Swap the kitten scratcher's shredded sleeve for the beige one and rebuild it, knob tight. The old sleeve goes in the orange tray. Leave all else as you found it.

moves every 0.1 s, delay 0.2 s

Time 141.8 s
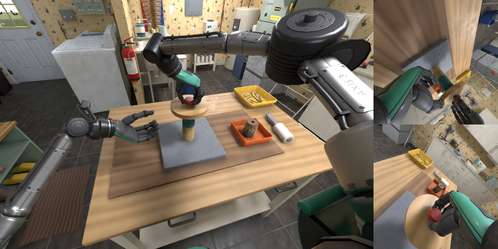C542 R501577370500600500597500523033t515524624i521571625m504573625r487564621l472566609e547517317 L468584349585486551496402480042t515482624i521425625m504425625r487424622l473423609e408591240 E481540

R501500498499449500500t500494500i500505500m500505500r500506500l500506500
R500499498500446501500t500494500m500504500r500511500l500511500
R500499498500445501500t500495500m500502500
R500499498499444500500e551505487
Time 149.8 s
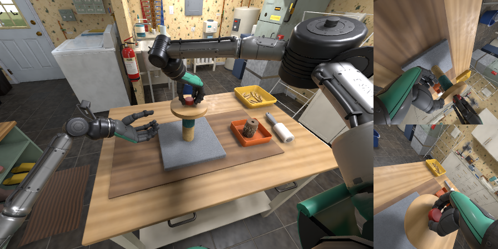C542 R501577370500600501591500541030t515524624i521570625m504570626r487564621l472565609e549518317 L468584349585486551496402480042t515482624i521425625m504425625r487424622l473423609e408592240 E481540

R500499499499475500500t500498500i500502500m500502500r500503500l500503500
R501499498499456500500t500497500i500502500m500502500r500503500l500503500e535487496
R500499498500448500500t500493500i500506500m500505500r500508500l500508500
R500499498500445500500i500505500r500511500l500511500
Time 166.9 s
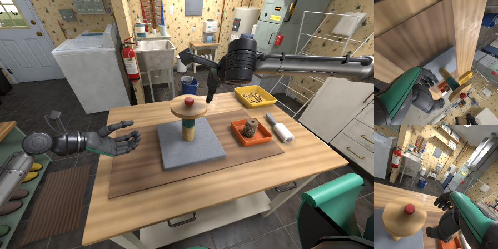C542 R520560356486592536514465593060t515509624i521584625m504585625r488585622l472587609e608527292 L454584335585487551496402480042t515482624i521425625m504425625r487424622l473423609e399591225 E481540

R501500500501499500500
hold
hold
hold
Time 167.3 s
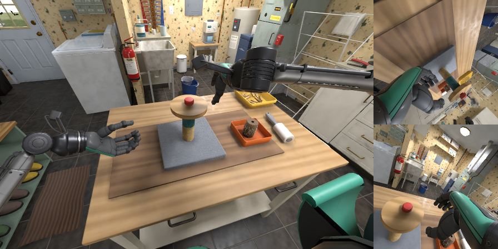C542 R523560355484591539511462592060t515509624i521584625m504585625r488585622l472587609e610529290 L454584335585486551496402480042t515482624i521425625m504425625r487424622l473423609e399591225 E481540

hold
R501501500
hold
hold
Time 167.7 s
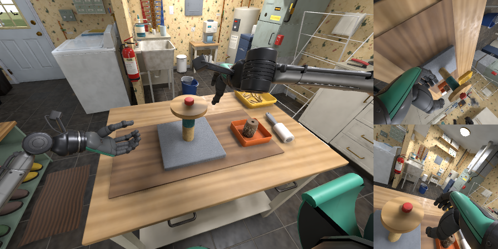C542 R523560355484591539511462592060t515509624i521584625m504585625r488585622l472587609e610529290 L454584335585486551496402480042t515482624i521425625m504425625r487424622l473423609e399591225 E481540

hold
hold
hold
hold
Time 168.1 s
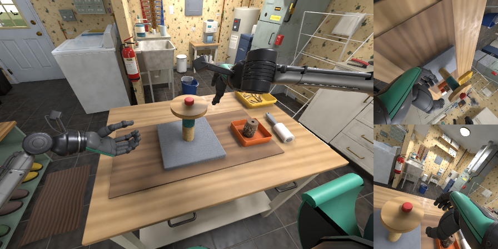C542 R523560355484591539511462592060t515509624i521584625m504585625r488585622l472587609e611529290 L454584335585486551496402480042t515482624i521425625m504425625r487424622l473423609e399591225 E481540

hold
hold
hold
hold
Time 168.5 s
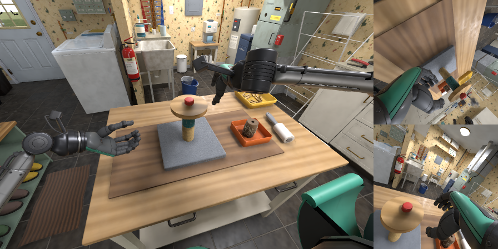C542 R523560355484591539511462592060t515509624i521584625m504585625r488585622l472587609e611529290 L454584335585486551496402480042t515482624i521425625m504425625r487424622l473423609e399591225 E481540

done
